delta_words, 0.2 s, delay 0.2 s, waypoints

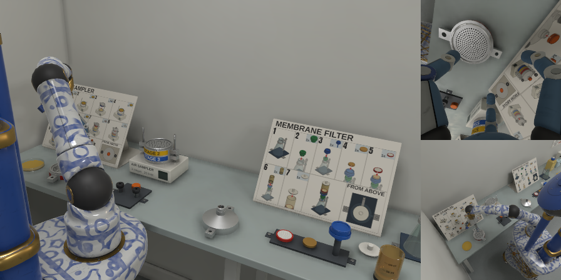R -520 592 1368, 1 100 1, 46 -1 89, 106, tips 0 -62 147, 53 30 147, -53 31 147. Base. Camera 724, 2 39 92, 100 -4 0

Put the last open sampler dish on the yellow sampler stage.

R left 94 down 42 near 1 ccw 1 open 1t500500500i500500500m500500500 B500501500
